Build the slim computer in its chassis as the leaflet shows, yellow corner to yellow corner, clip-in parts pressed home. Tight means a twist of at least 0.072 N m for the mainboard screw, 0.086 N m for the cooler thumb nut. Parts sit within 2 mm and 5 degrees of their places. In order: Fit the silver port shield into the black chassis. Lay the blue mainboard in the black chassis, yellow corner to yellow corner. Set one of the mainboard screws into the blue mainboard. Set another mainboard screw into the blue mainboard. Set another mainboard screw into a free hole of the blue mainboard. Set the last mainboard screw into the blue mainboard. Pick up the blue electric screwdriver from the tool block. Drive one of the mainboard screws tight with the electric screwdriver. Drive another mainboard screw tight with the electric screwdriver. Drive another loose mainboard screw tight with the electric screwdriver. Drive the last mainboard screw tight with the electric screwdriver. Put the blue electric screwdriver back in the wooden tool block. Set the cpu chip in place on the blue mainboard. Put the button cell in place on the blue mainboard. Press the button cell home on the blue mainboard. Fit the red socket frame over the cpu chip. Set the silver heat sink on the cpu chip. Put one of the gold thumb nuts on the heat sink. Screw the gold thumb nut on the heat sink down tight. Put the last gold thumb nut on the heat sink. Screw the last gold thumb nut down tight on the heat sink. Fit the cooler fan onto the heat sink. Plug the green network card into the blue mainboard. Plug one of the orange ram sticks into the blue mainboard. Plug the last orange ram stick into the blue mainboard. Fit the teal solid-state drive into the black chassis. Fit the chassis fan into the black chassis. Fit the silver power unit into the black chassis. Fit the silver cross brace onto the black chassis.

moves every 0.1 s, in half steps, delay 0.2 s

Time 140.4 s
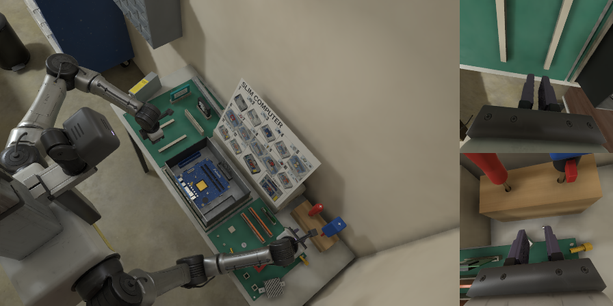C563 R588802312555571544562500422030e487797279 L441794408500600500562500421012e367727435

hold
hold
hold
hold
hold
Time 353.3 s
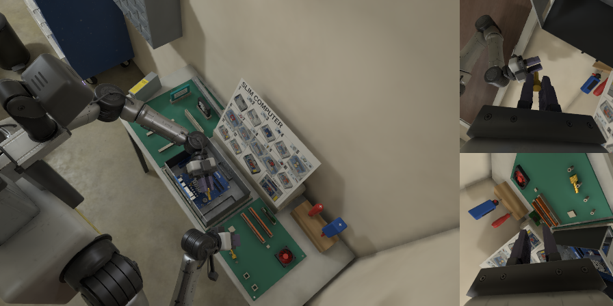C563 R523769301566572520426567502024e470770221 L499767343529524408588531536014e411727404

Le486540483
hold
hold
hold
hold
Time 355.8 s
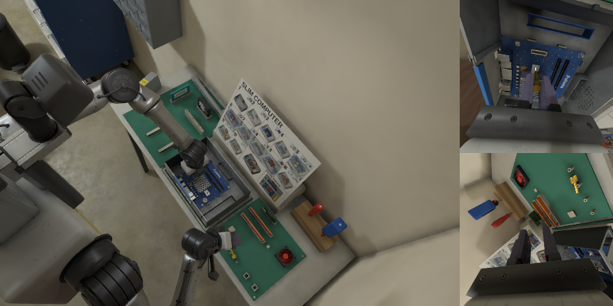C563 R524769301566573519426567502024e471770221 L486794372500600500580500561014e429695399

L500504497e498512501
L500510497e493516504
L499514498e493520504
L500512500e493520504
L500510500e498516501
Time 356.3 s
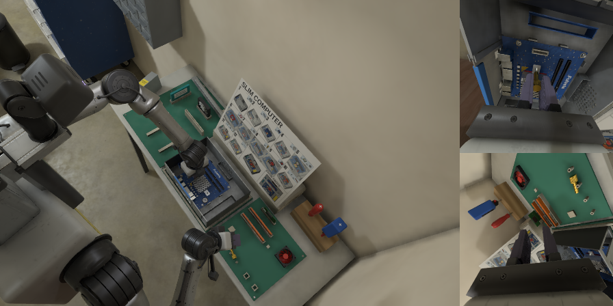C563 R523769301566573519426567502024e471769221 L485795372500600500580500561014e429697399

Le502510499
hold
hold
hold
hold
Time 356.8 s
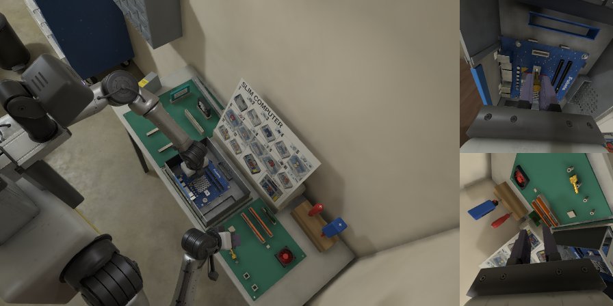C563 R523769301566572520426567502024e471770221 L485796372500600500580500561014e428699400

hold
L500506500
L498504501
hold
L501506502
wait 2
L503504500
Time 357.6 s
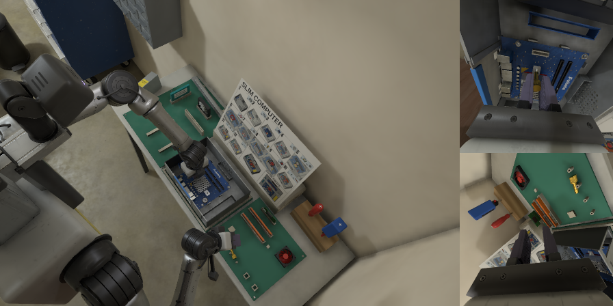C563 R523769301566573519426567502024e471770221 L485796372500600499580500561014e428699400

L502504499
L500504497
hold
L497506497500500500500
hold
L495506497
L493506498
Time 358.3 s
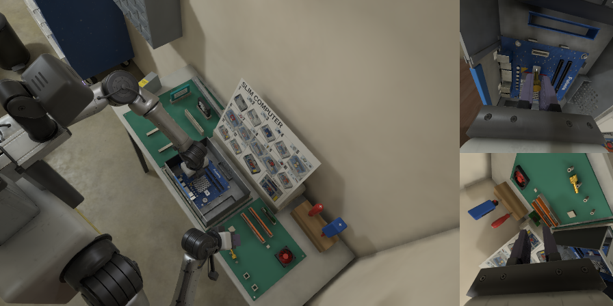C563 R523769301566573519426567502024e471770221 L486796372500600500579500561014e428699400

L494506500
L494506502
hold
L494508502
L495508504
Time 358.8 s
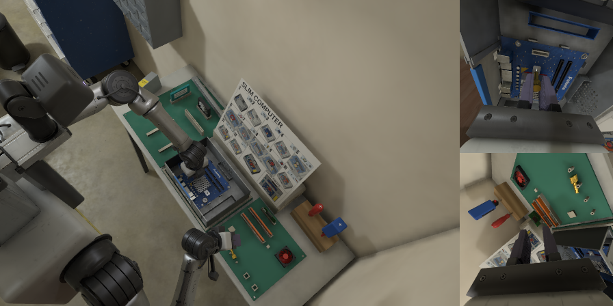C563 R524769301566572519426567502024e471770221 L485796372501600500579500561014e428699400

L497506505
L497504500
L497502500
L499504498500500500500
L499506498502500499500
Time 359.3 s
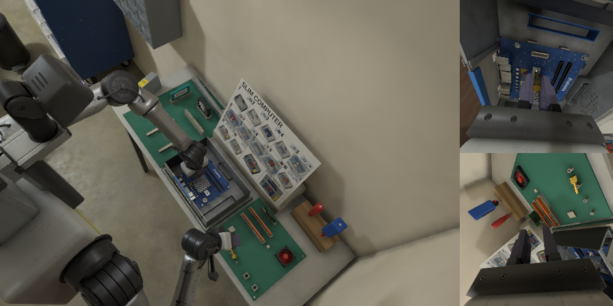C563 R524769301566573519426567502024e471770221 L485797372501600499579500561014e428699400

L499506498500500497500
L500506500500500497500
L500506500
L500506500500500497500
L500506500
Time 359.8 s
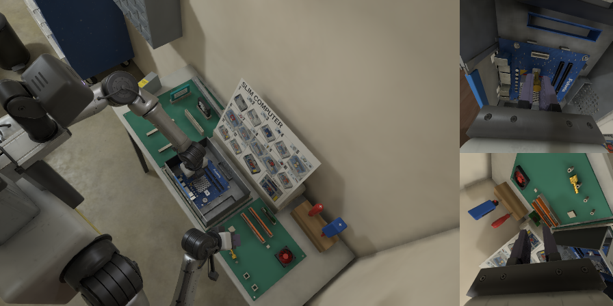C563 R523769301566573519426567502024e471770221 L485798372502600500579498561014e428700400

L500508500
L502510499
hold
L500508500500500500500
L499506498
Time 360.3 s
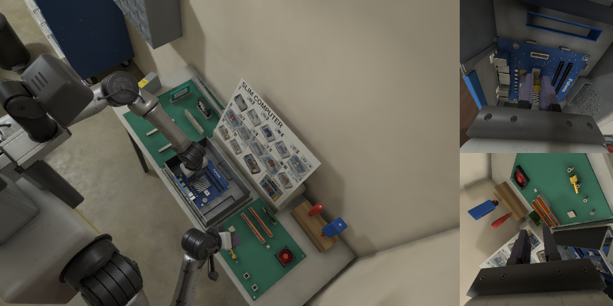C563 R523769301566573519426567502024e471770221 L485798372503600500579498561014e427700400

L499506498498500501500
hold
L500500500502500499500
hold
hold
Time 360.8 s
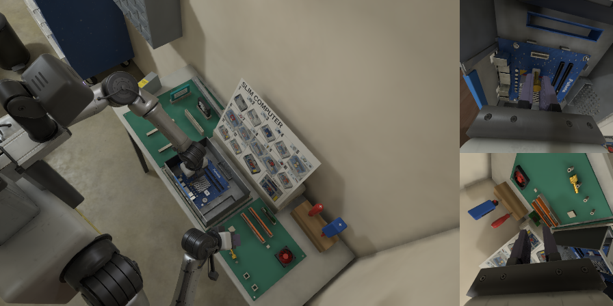C563 R523769301566573519426567502024e471770221 L485798372502600499579499561014e427701400

hold
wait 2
L501500502e495510504
hold
L503500503
hold
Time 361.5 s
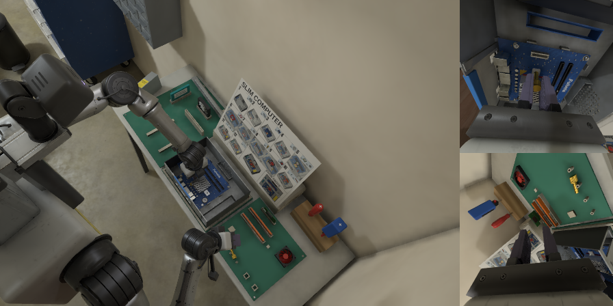C563 R523769301566573519426567502024e471770221 L485798372502600500579499561014e427701400

hold
L500500500
L497500497e494508505
Le494510505
hold
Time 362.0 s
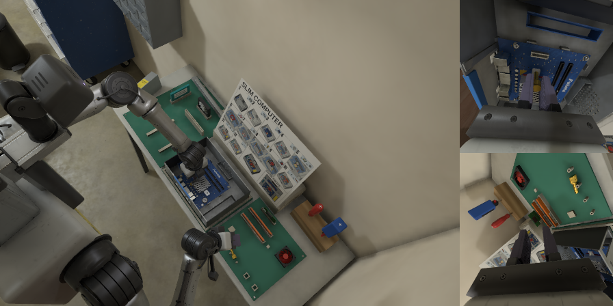C563 R523769301566573519426567502024e471770221 L485798372502600500579499561014e427702401

L497500497
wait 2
L497500497502544499500
L497500497502590499500
L497500497504610499500
L497500497504614499500
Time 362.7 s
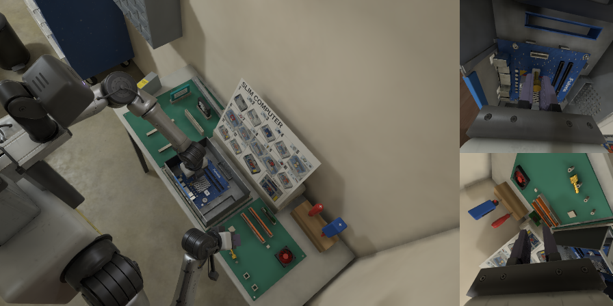C563 R524769301566572519426567502024e471770221 L485798372502600500581499559014e426703401

L497500497504614499500
L497500497503614497500e500492500
L497500497503614497500
L497500497502614499500
L497500497502614499500
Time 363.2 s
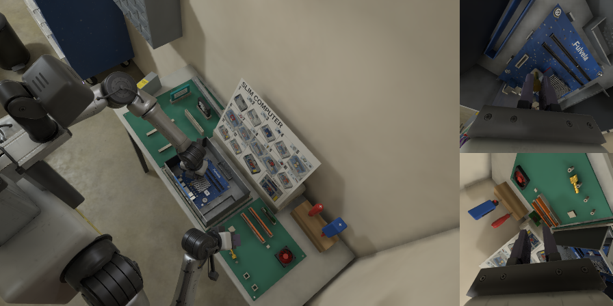C563 R524769301566572519426567502024e471770221 L485798372502600500590498457014e426703401

L497500497503612500500
L497500497504612499500
L497500497503614500500e502494499
L497500497503614500500
L497500497503614500500
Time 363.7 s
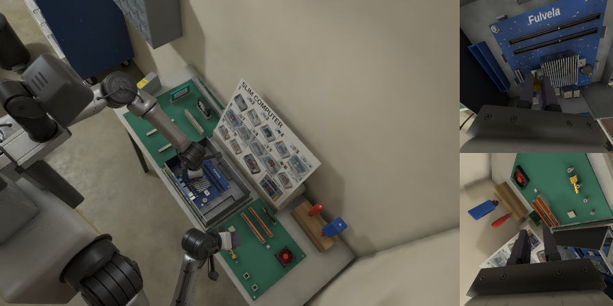C563 R524769301566573519426567502024e471770221 L485799372502600500511500401014e426703401

L497500497503612500500
L497500497504612499500
L497500497504614499500
L497500497504614499500e507492496
L497500497504614499500
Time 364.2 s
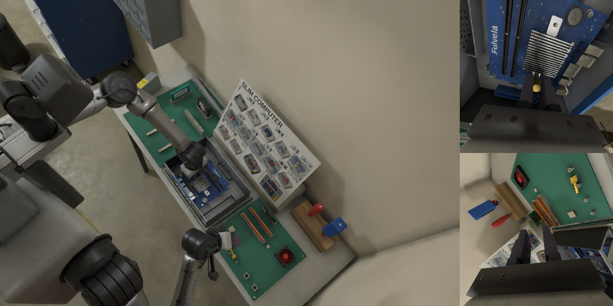C563 R524769301566572519426567502024e471769221 L485799372502600499422501437014e425703401

L497500497504614499500
L497500497504612499500
L497500497504612499500
L496500495502614499500
L496500495502612499500
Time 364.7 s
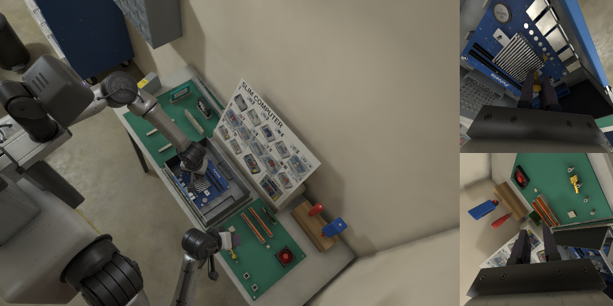C563 R524769301566572519426567502024e471770221 L485799372502600500406502533014e426703401

L496500495503614500500e503496497
L497500497503614500500
L497500497503614500500
L497500497503604500510
L497500497501568502508
